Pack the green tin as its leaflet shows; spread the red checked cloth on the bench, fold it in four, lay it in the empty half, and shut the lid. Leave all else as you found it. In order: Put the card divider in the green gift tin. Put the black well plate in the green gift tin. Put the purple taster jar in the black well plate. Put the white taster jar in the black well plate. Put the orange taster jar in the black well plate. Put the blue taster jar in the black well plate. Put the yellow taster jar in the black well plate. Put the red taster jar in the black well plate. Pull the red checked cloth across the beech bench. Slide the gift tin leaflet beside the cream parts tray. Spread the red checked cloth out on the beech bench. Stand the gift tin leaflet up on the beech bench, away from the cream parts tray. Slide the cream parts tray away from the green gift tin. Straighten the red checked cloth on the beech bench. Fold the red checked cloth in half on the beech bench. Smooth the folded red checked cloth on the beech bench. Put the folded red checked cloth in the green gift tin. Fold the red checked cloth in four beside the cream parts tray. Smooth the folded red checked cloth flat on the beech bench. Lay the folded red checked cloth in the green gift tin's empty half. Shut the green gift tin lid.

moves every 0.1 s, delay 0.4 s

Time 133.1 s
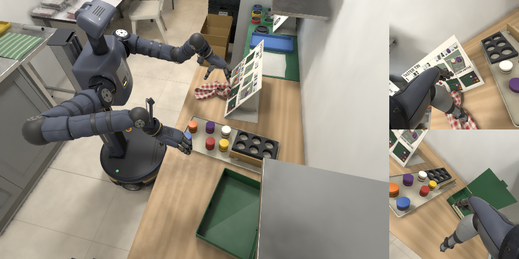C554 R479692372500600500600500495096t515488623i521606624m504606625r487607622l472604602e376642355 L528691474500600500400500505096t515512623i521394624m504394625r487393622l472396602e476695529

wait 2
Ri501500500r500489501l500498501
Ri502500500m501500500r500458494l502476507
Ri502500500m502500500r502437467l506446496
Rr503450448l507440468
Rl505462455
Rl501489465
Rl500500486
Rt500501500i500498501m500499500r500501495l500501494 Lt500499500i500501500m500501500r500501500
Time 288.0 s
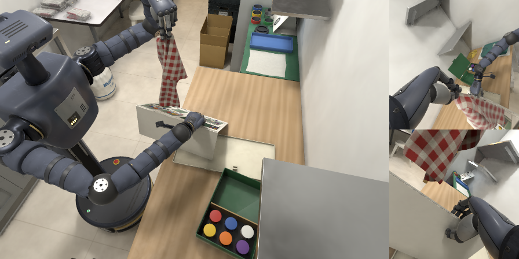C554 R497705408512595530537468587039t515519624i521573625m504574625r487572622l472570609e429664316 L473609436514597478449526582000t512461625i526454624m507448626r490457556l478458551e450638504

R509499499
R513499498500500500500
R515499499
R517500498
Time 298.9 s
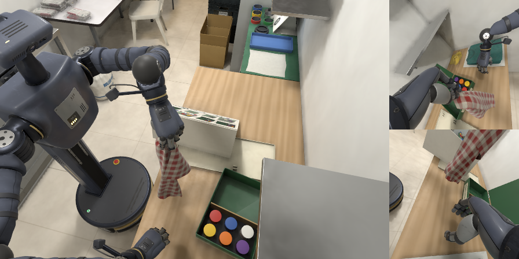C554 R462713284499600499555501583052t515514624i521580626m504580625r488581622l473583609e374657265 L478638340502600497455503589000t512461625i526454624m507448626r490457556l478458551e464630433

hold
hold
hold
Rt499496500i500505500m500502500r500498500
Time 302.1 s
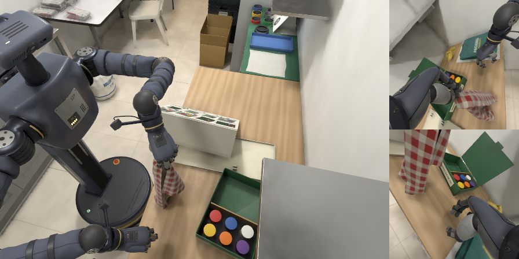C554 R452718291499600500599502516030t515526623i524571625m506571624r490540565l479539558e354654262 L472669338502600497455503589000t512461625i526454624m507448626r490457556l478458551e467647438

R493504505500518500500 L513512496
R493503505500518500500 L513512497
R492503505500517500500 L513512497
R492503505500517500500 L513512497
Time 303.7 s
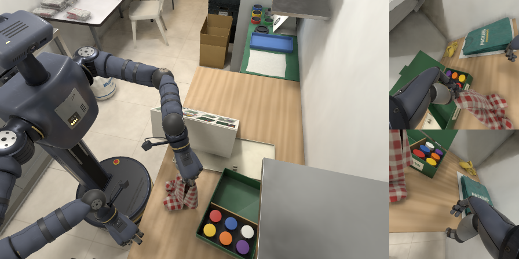C554 R442723297499600501578501438036t515521624i524572625m506572625r490540566l479539560e360658263 L491686333502600497455503589000t512461625i526454624m507448626r490457556l478458551e466657433

hold
hold
hold
hold
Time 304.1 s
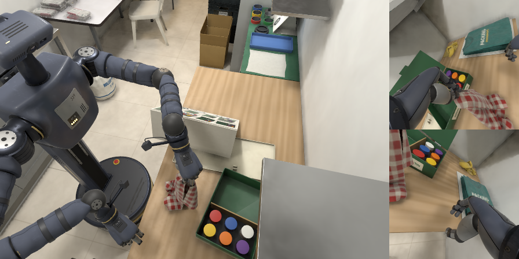C554 R442723297499600501578501438036t515521624i524572625m506572625r490540566l479539560e360658263 L491686333502600497455503589000t512461625i526454624m507448626r490457556l478458551e466657433

R501501505498500497500t500503500i500498500m500498500
R502502511495499493500t500505500i500496500m500496500
R503505517492499489500i500496500m500496500
R504506520490498487500t500504500i500499500m500499500l500500499
R504506522490498485500t500508498i500496499m500497499r500500498l500500498
R505506523490498484500t500501500i500499500m500499500r499500500l500499500
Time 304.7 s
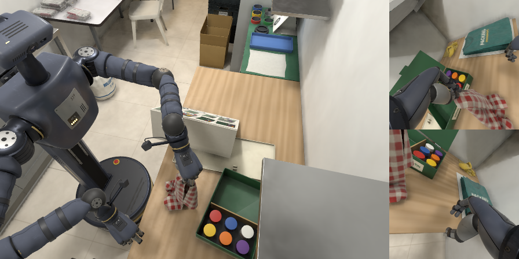C554 R442723298502600499578498438034t515522624i524571625m506571625r490540566l479539560e360659263 L491686333502600497455503589000t512461625i526454624m507448626r490457556l478458551e466657433

R505506523489498484500t500504499i500497500m500497500r500500499l500500499e524523510
R505506523489498485500t500496501i500501501m500500501r500500501l500500501
R505507523489498485500
R505507523489498484500
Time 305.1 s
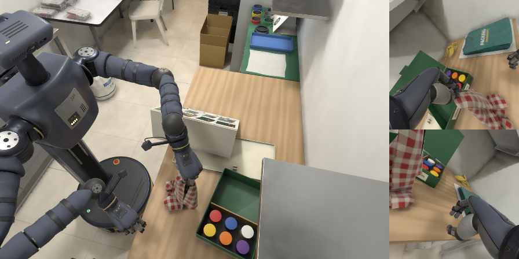C554 R445726306522596485577474442022t515530624i524566625m506568624r490540565l479539559e366665265 L491686333502600497455503589000t512461625i526454624m507448626r490457556l478458551e466657433

R505507522489498484500
R506507522489498484500
R507508523489498484500e515531523
R507509524489498485500e507535525
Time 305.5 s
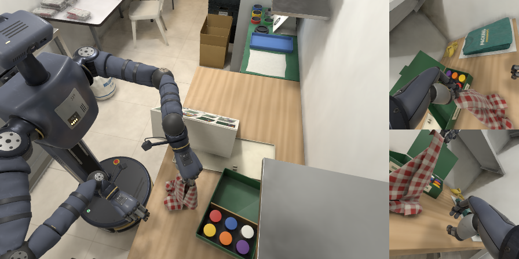C554 R448728315543585471570448451025t515527624i524567626m506567625r490540566l478539560e376676270 L491686333502600497455503589000t512461625i526454624m507448626r490457556l478458551e466657433

R509512525490498486500e502537527
R511515526492498488500e500536529
R513516524495499493500e499531527
R513516521498499497500e498525524
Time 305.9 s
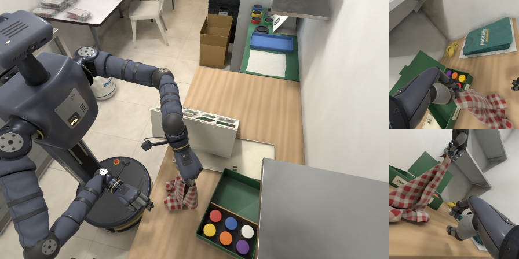C554 R451730325563567461556426463026t515526624i524567626m506567625r490540566l478539560e383689279 L491686333502600497455503589000t512461625i526454624m507448626r490457556l478458551e466657433

R512515517e497520520
R510512513e496516517
R506507508500500500500e497510510
hold
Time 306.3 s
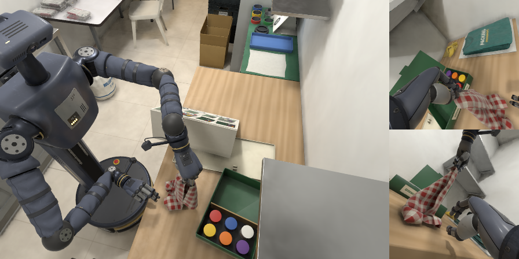C554 R456736335572554456546416472026t515526624i524567626m506567625r490540566l478539560e384704291 L491686333502600497455503589000t512461625i526454624m507448626r490457556l478458551e466657433

hold
hold
R503502497
R506504495
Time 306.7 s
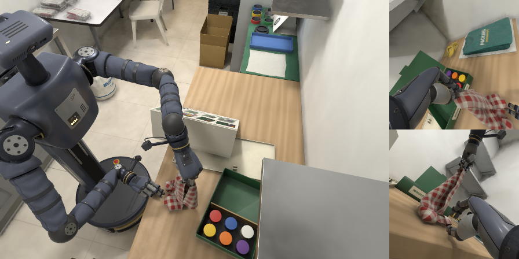C554 R460741340572553456545415472026t515526624i524567626m506567625r490540566l478539560e383711298 L491686333502600497455503589000t512461625i526454624m507448626r490457556l478458551e466657433

R508503494
R509502495
R509501494
R508500495
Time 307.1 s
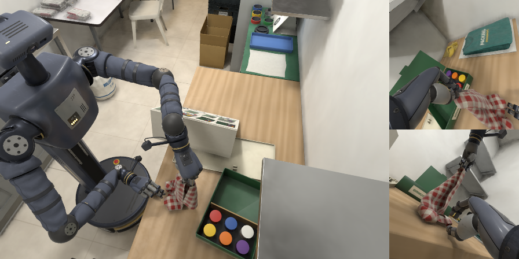C554 R461741339572553456545415472026t515526624i524567626m506567625r490540566l478539560e383711298 L491686333502600497455503589000t512461625i526454624m507448626r490457556l478458551e466657433

R508499495
R508499495
R507500495
R505500496
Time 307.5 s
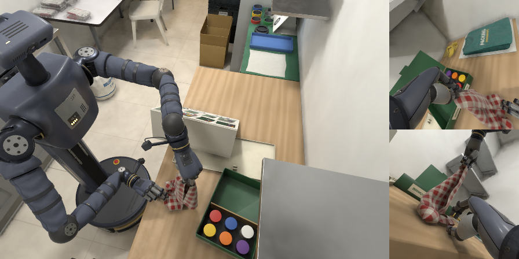C554 R464742336572553456545415472026t515526624i524567626m506567625r490540566l478539560e383710297 L491686333502600497455503589000t512461625i526454624m507448626r490457556l478458551e466657433

R503500498
hold
hold
hold
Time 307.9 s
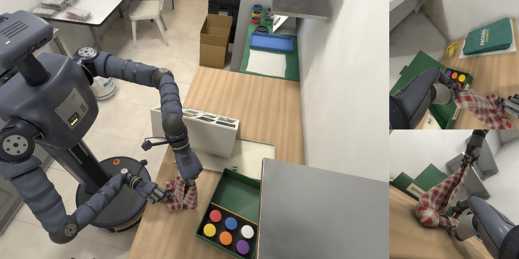C554 R468742334572553456545415472026t515526624i524567626m506567625r490540566l478539560e384709297 L491686333502600497455503589000t512461625i526454624m507448626r490457556l478458551e466657433

hold
Rt500505500i500494500m500495500
hold
Rt500505500i500493500m500495500
Rt500504500i500493500m500495500
Rt500504500i500493500m500495500
Rt500504500i500493499m500494500
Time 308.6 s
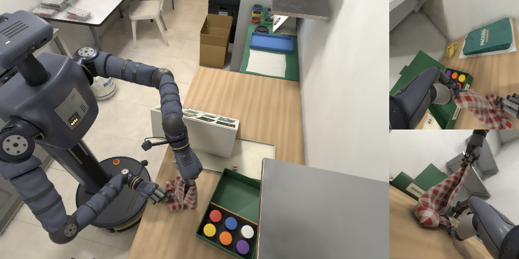C554 R468742334572553456545415472024t515527624i524566626m506566625r490540566l478539560e384709297 L491686333502600497455503589000t512461625i526454624m507448626r490457556l478458551e466657433

Rt500505500i500493499m500494500
Rt499505500i500494499m500494500
R501499499t499505500i500495500m500494500
Rt500505500i500496499m500494500
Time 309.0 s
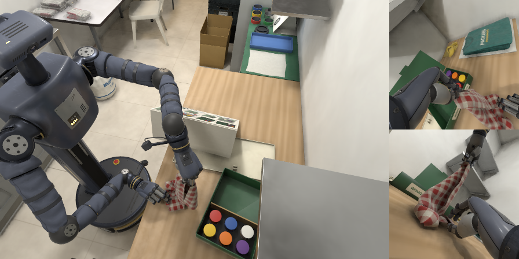C554 R468742334572553456545415472010t515533624i524557626m506559626r490540566l478539560e384709297 L491686333502600497455503589000t512461625i526454624m507448626r490457556l478458551e466657433

R501499499t500506500m500495499
R501499500t500508499
Rt501511497i498496499m499494497
R500499500t502522491i496492496m499489494r500500497l501500498
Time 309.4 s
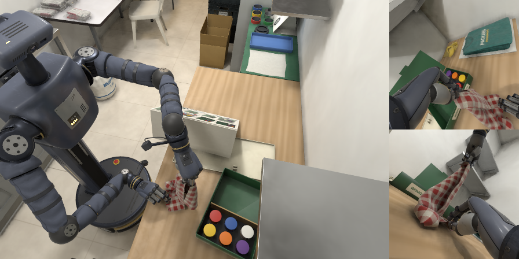C554 R468742334572553456545415472000t515538625i524550625m506552626r490540566l478539560e384709297 L491686333502600497455503589000t512461625i526454624m507448626r490457556l478458551e466657433

Rt504531486i495487494m498484491
Rt504531485i495486494r500500497l501501497
Rr500500497l501500497
Rm497485491r500500497l501500498
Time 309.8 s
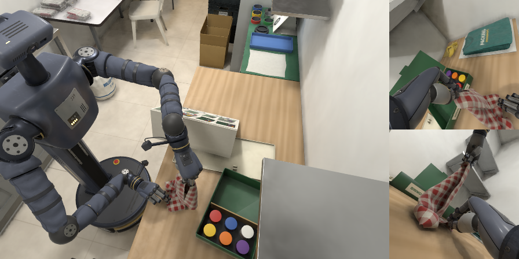C554 R469742334572553456545415472000t514539626i524547625m506550627r490540566l478539560e384709296 L491686333502600497455503589000t512461625i526454624m507448626r490457556l478458551e466657433

Rr500500497l500500498
Rr500500497l500500498
R499497497501499501500l500500498 L499498504
R497492493501496504500r500501498l500501498e497488485 L498497508
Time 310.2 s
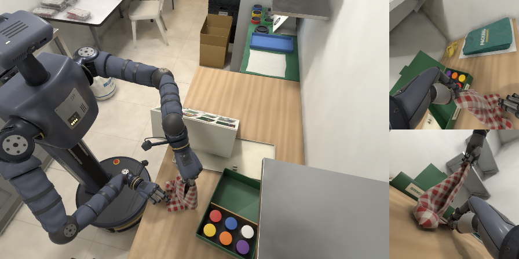C554 R469741334572553456545415472000t514541625i523545624m507549626r490540562l479540556e384709296 L491686333502600497455503589000t512461625i526454624m507448626r490457556l478458551e466657433

R495487489502494507500r500501498l500501498e493480475 L498496511
R493483485503492509500e488475469 L497496512
R492481483504491510500r500501499l500501499e483471467 L497495512
R492480483505490510500l500501499e481467467 L498495512
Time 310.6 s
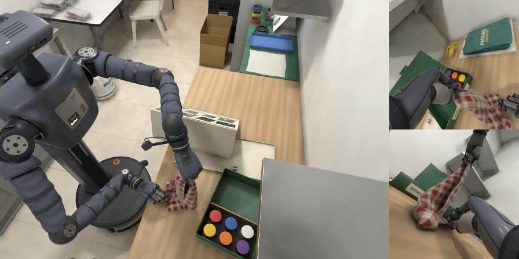C554 R468741333572554457546416472000t514541625i524545624m508549626r490540559l479540554e384708296 L491686333502600497455503589000t512461625i526454624m507448626r490457556l478458551e466657433

R493480483505490510500r499501499 L498495513
R493480483504490510500r499501499 L498496514
R493480483504491510500r499502499 L498496512
R492481484504491510500 L498496509
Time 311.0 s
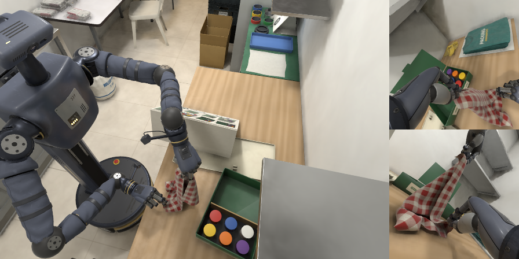C554 R466735328569564467559423475000t515541625i524545624m507549626r490541557l478541552e379698283 L490685338502600497455503589000t512461625i526454624m507448626r490457556l478458551e467657438

R494484487503492508500 L499497505
R496488490502494506500 L499499502
R498494495
R499498498501499501500
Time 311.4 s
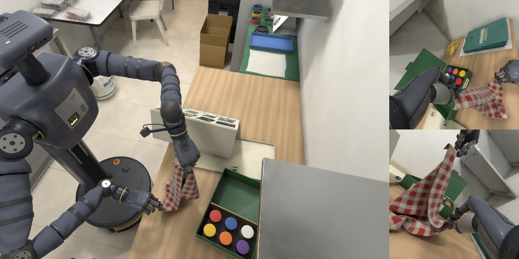C554 R463727321562576480573435479000t515541625i524545624m508549626r490542556l478542551e370683271 L489683343502600497455503589000t512461625i526454624m507448626r490457556l478458551e468657443

hold
hold
hold
hold
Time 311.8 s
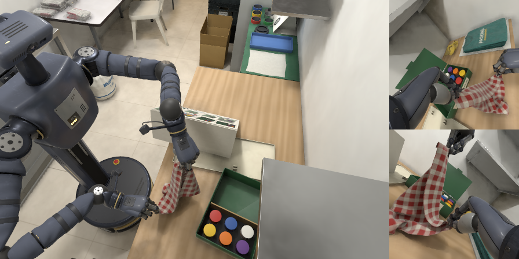C554 R460722317556582488580442484000t515541625i524545624m507549626r489543556l478542551e364674267 L489682345502600497455503589000t512461625i526454624m507448626r490457556l478458551e468656445

hold
hold
hold
hold
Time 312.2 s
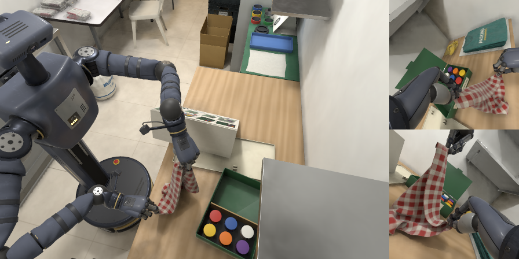C554 R460722317556582489580443484000t515541625i524545624m508549626r489543556l478542551e363674266 L489682345502600497455503589000t512461625i526454624m507448626r490457556l478458551e468656445

hold
hold
hold
hold
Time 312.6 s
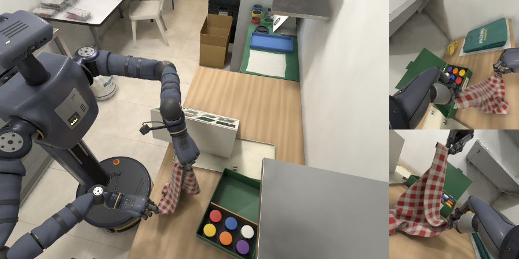C554 R460722317556582489580443484000t515541625i524545624m507549626r489543556l478542551e363674267 L489682345502600497455503589000t512461625i526454624m507448626r490457556l478458551e468656445

hold
hold
hold
hold
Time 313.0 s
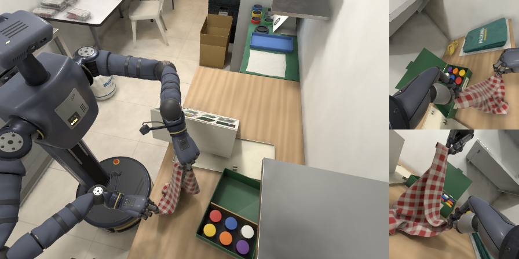C554 R460722317556582489580443484000t515541625i524545624m508549626r489543556l478542551e363674267 L489682345502600497455503589000t512461625i526454624m507448626r490457556l478458551e468656445

hold
R503490497 L503498503
R507478492 L506496507e501495506
R511465487 L510492511
R514457484 L513490514
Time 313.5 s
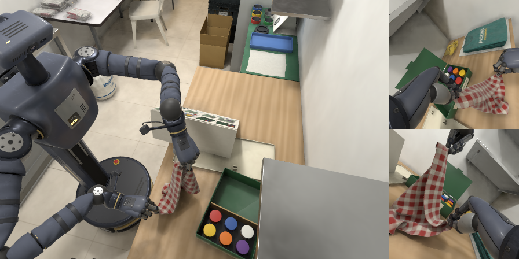C554 R460722317556582489580443484000t515541625i524545624m507549626r489543556l478542551e363674267 L489682345502600497455503589000t512461625i526454624m507448626r490457556l478458551e468656445

R516453482500499501500e496474494 L517489516500497500500
R518452481500498503500e497472494 L520488517500495500500
R522454480499495507500e501474496 L521488515500493500500
R525457480499492510500e507473498 L521489512500491500500
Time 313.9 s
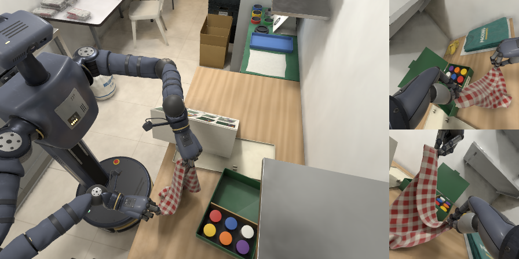C554 R464712313556582489580443484000t515541625i524545624m507549626r489543556l478542551e362670265 L492680348502600497455503589000t512461625i526454624m507448626r490457556l478458551e468655447

R525463482500490512500e511475499 L519491508500489500500
R524469484500488514500 L518492506500489500500
R523475486500488515500 L515494504500490500500
R523479488500488514500 L514494504500489500500
